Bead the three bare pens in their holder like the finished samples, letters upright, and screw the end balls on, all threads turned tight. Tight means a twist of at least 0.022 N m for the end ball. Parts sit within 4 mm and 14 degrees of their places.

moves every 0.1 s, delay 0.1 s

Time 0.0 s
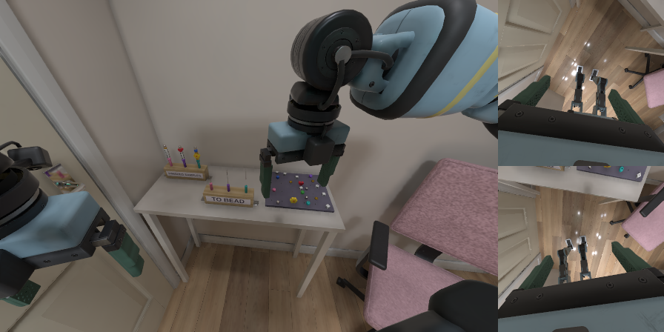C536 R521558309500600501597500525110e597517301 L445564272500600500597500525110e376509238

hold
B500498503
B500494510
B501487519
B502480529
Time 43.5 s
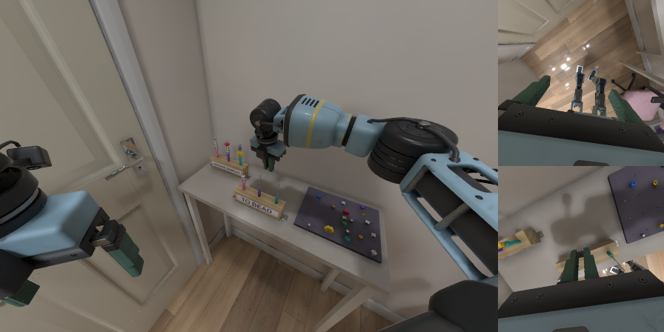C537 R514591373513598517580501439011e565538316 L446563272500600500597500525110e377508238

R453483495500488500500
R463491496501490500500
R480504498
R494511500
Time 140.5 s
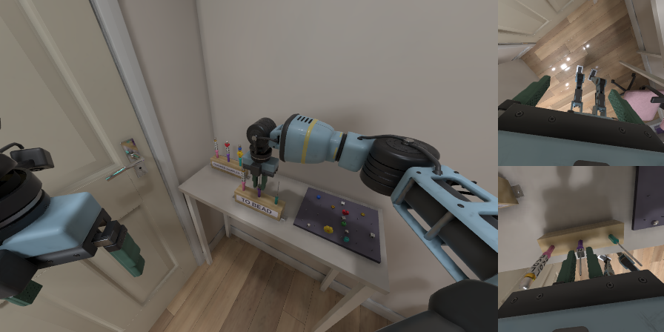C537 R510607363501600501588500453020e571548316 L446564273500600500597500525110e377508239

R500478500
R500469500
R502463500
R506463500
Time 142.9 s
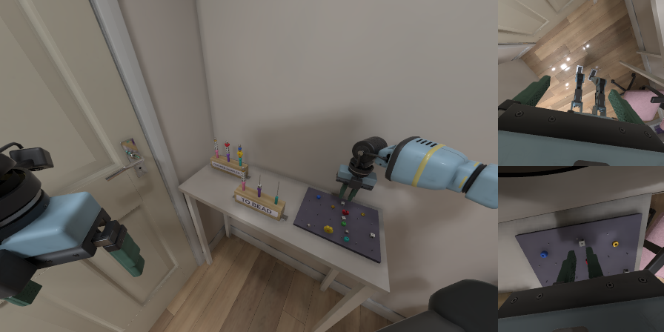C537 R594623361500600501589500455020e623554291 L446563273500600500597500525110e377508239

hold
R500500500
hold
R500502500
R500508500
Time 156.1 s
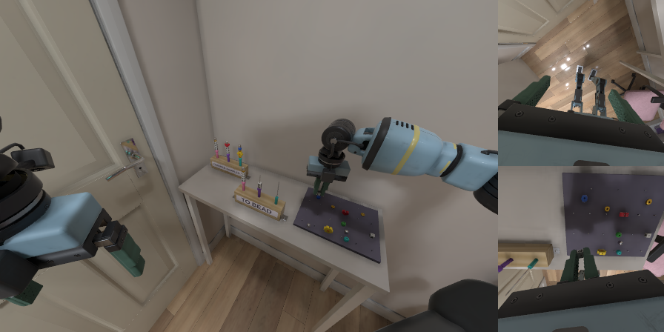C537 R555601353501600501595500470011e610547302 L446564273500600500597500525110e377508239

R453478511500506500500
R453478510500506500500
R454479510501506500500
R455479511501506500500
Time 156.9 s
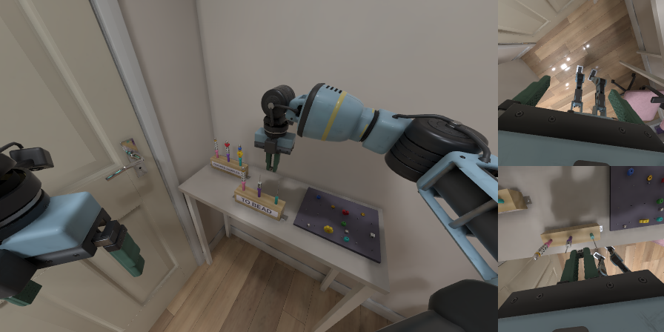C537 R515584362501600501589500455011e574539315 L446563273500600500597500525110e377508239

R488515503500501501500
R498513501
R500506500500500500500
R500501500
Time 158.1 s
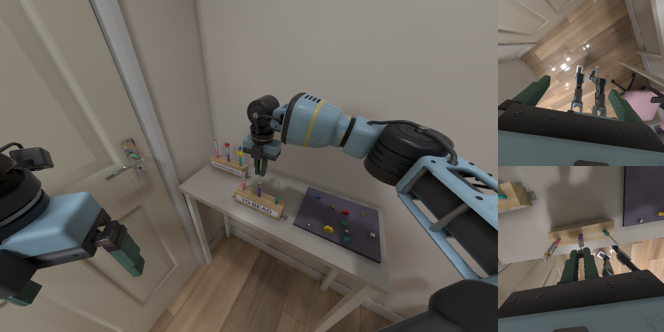C537 R510592363500600501588500453011e571542316 L446563273500600500597500525110e377508239

R500506500
R500506500
R500506500
R500505500
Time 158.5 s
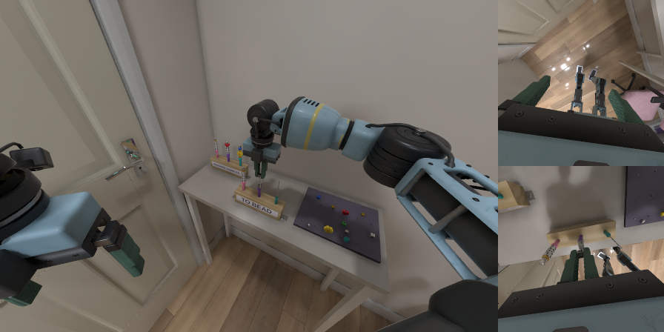C537 R510594363500600501588500453011e571544316 L446563273500600500597500525110e377508239

R500505500
R500506500
R500506500
R500506500
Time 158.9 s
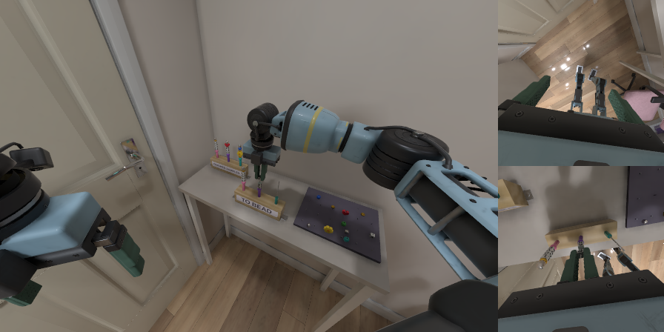C537 R510597363500600501588500453011e571545316 L446563273500600500597500525110e377508239

R500506500
R501506500
R501506500
R500505500
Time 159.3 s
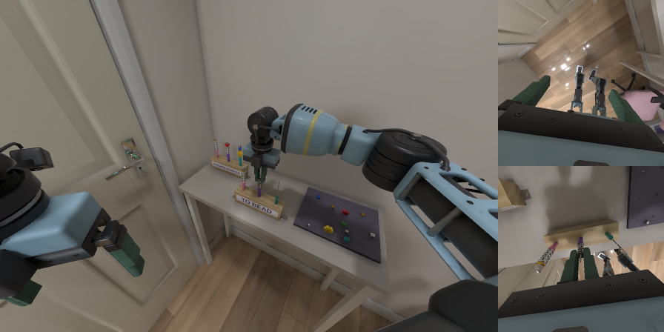C537 R511599363500600501588500453011e572546316 L446563273500600500597500525110e377508239

R500504500
hold
hold
R500500500
hold
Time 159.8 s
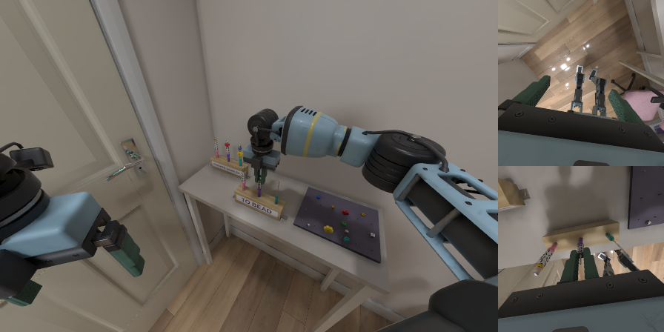C537 R511600363500600501588500453011e572546316 L446563273500600500597500525110e377508239

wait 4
R500500500500500500520
hold
hold
hold
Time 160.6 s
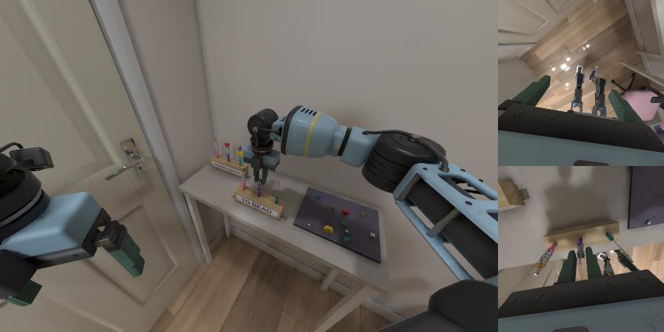C537 R511600363500600501588500453031e572546316 L446563273500600500597500525110e377508239

R500495500
R500486500
R500474500
R501465500
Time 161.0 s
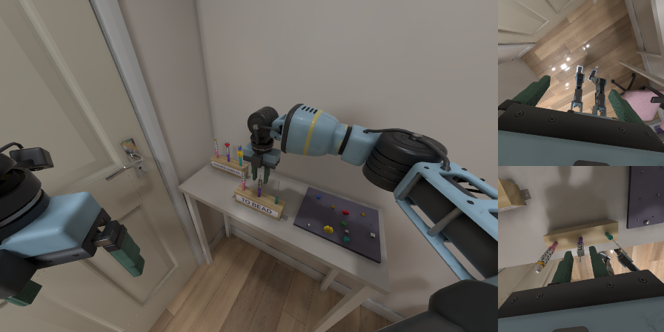C537 R511596363500600501588500453031e572544316 L446563273500600500597500525110e377508239

R508466499
R522476497
R536492495500501500500
R546510494
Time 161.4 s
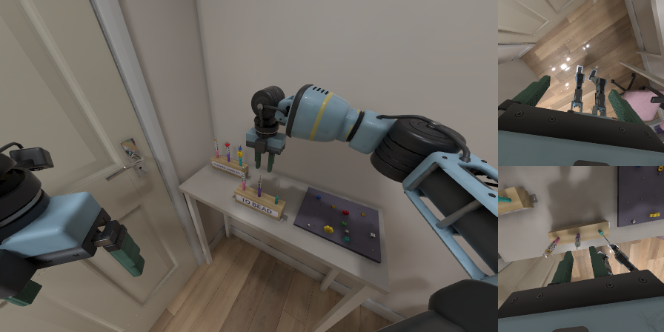C537 R517584362500600501588500453031e580539314 L446563273500600500597500525110e377508239

R550522493500501500500
R551526493
R550525492499501499500
R550525492
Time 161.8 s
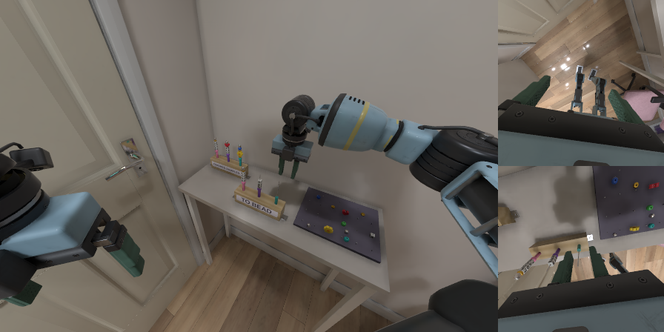C537 R538593359500600502587501452031e599545308 L446563273500600500597500525110e377508239

R550525493500501500500
R550526493e537507477
R550526493500501500500
R550525493
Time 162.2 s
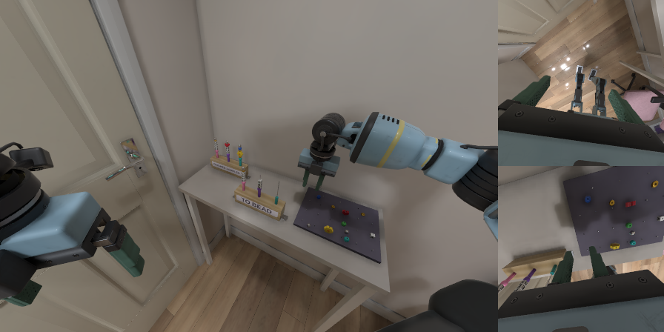C537 R560604356500600501587500451031e615549298 L446563273500600500597500525110e377508239

R550525492500501500500
R550525493
R546524493
R538521494500501500500
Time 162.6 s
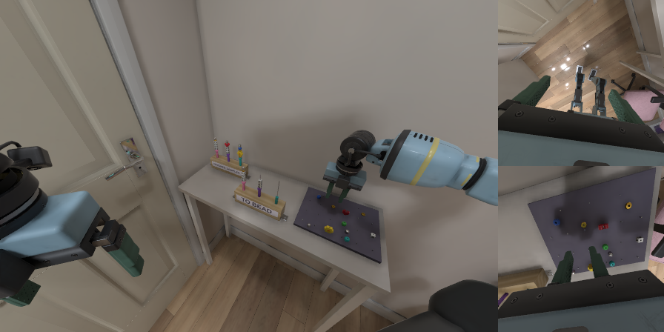C537 R581615352500600501586500450031e626552288 L446563273500600500597500525110e377508239

R528519496
R516517498
R507514499
R502507500
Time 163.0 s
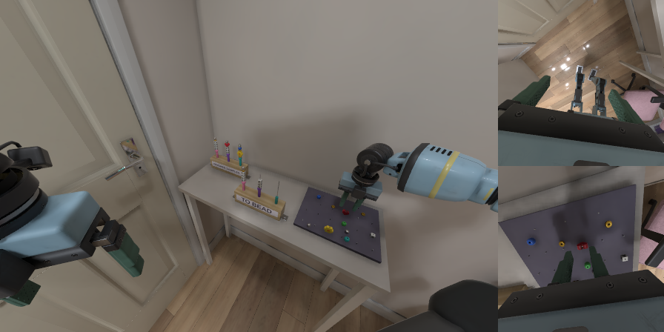C537 R592623350500600501586500449031e629553284 L446563273500600500597500525110e377508239

hold
hold
R499506500
R499511500
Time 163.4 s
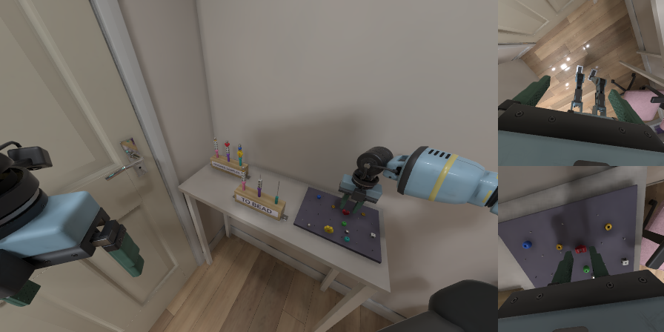C537 R592624350500600501586500449031e628554284 L446563273500600500597500525110e377508239

R500514500
R501512500
R500507500
hold
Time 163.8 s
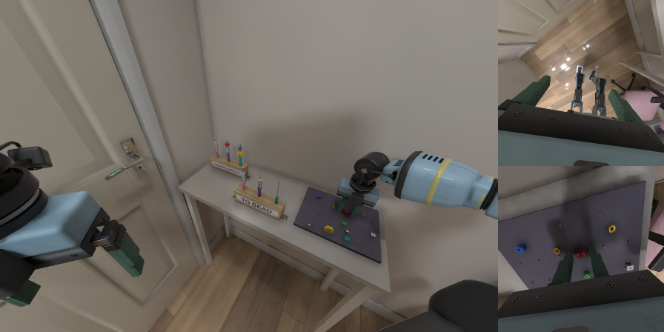C537 R592629350501600501586500449031e628555285 L446563273500600500597500525110e377508239

hold
hold
R500500500500500500494
hold
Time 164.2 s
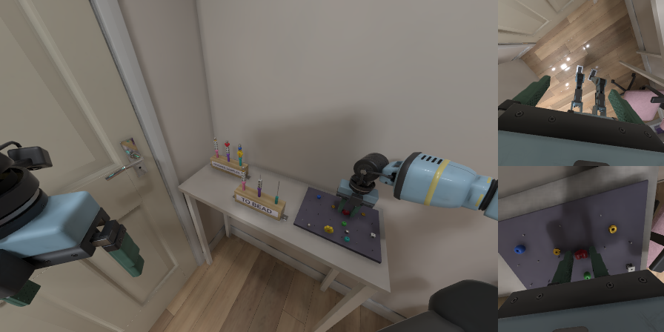C537 R592629350501600501586500449025e628555285 L446563273500600500597500525110e377508239

R500500500500500500494
hold
R500500500500500500494
hold
R500495500500500500494e499495502
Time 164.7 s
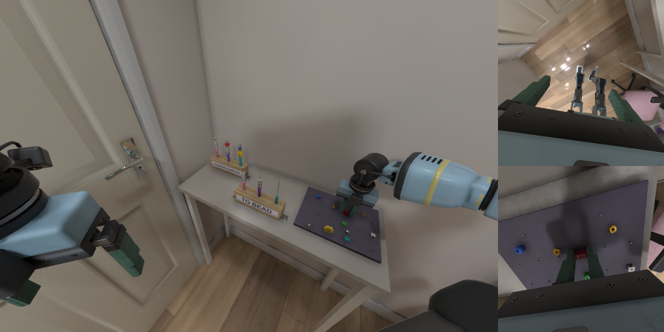C537 R592629350500600501586500449022e628555285 L446563273500600500597500525110e377508239

R500485500
R496474501
R488469502
R476469504
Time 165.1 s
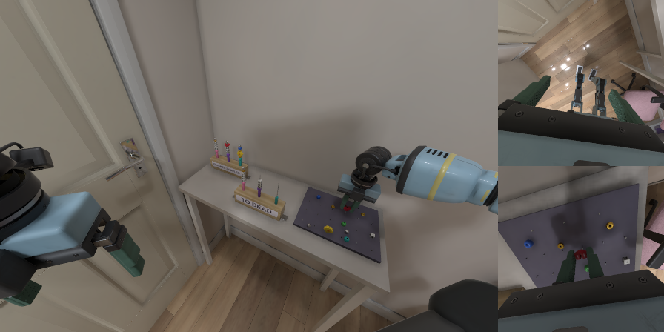C537 R590620351500600501586500449022e628552285 L446563273500600500597500525110e377508239

R461473506499499500500
R452477507
R448478507500499500500
R449478507500499500500
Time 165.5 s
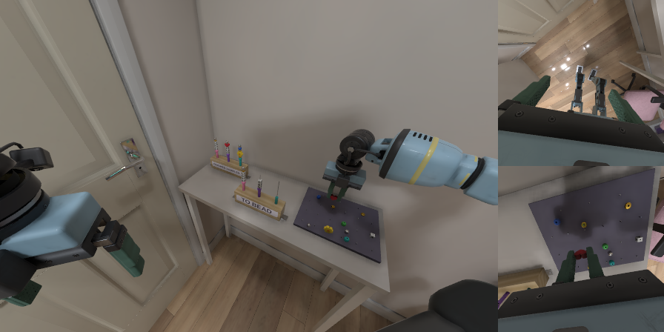C537 R571609354501600501586500450022e619550294 L446563273500600500597500525110e377508239

R449478507500499500500e469490525
R449478508
R449478508500499500500
R449479507
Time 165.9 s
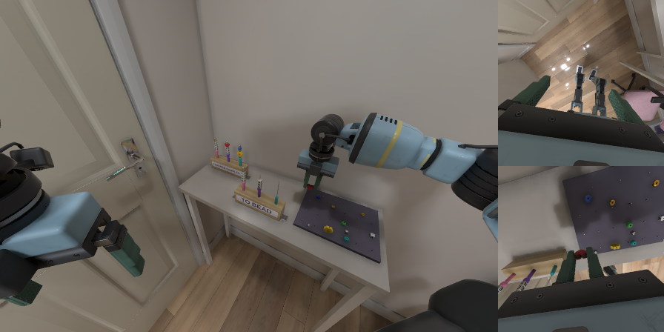C537 R548600358501600501587500451022e605547305 L446564273500600500597500525110e377508239

R449478507501499500500
R449478507
R449478507500499500500
R450479508
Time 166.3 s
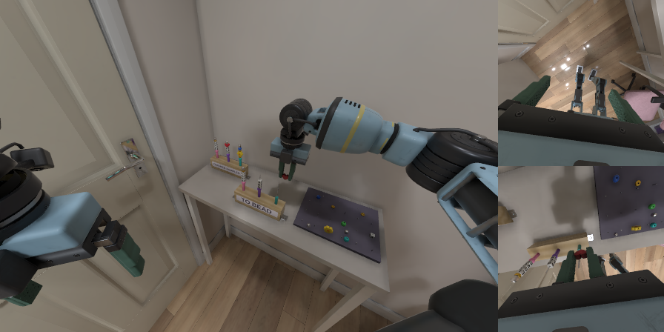C537 R526590361501600501588500452022e586543313 L446563273500600500597500525110e377508239

R451482507
R462492505501499500500
R480506503
R494512502500500501500
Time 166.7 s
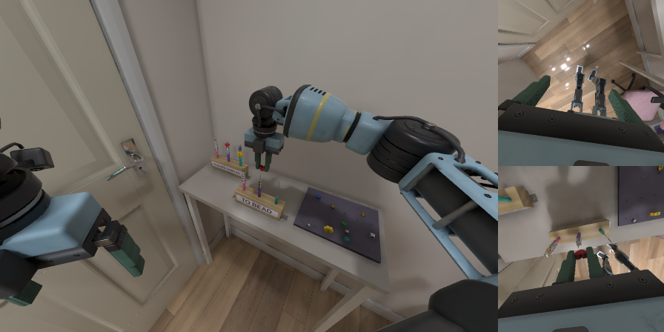C537 R511587363501600501588500453022e571541316 L446564273500600500597500525110e377508239

hold
R500501500
hold
hold
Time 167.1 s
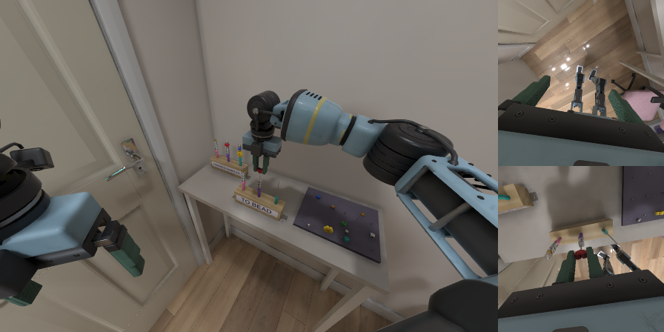C537 R510589363500600501588501453022e571542316 L446563273500600500597500525110e377508239

R501502500
R501504500
R500506500
R500506500
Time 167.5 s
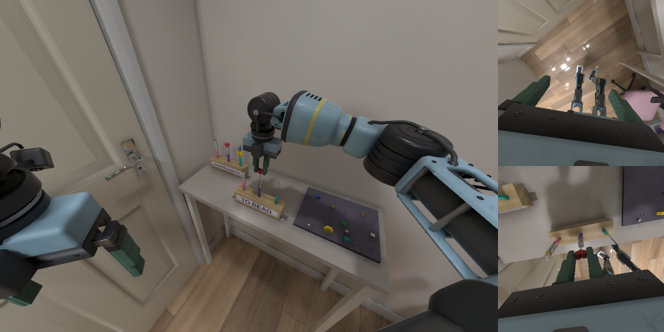C537 R510590363500600501588500453022e571543316 L446563273500600500597500525110e377508239

R500506500
R500505500
R500505500
R500505500
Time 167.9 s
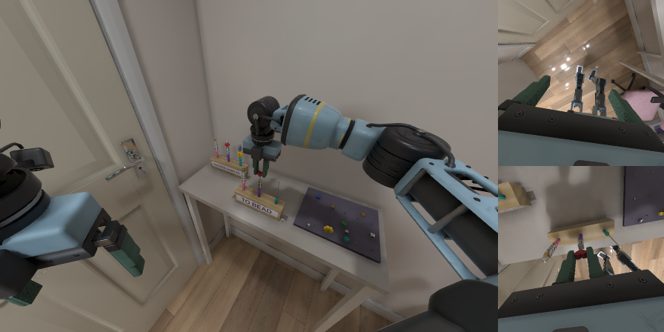C537 R510592363500600501588500453022e571544316 L446563273500600500597500525110e377508239

R500506500
R500506501
R500506500
R500505500
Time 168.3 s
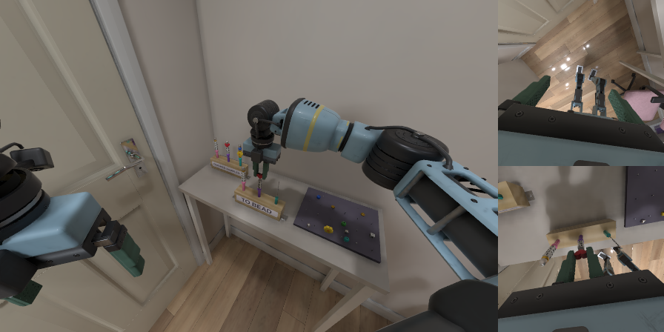C537 R510595363500600501588500453022e571545316 L446563273500600500597500525110e377508239

R500505500
R500505500
R500505500
Re500497500
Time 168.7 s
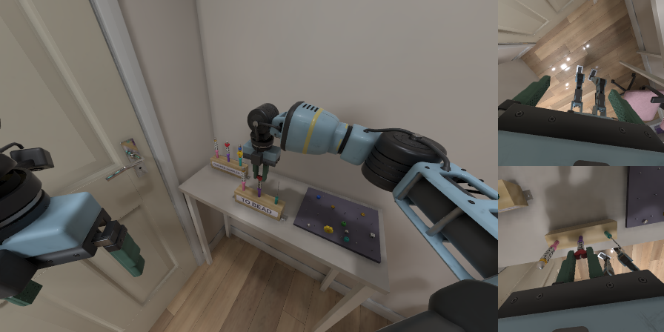C537 R510597363500600501588500453022e571546316 L446563273500600500597500525110e377508239

R500500500e500500500
hold
hold
hold
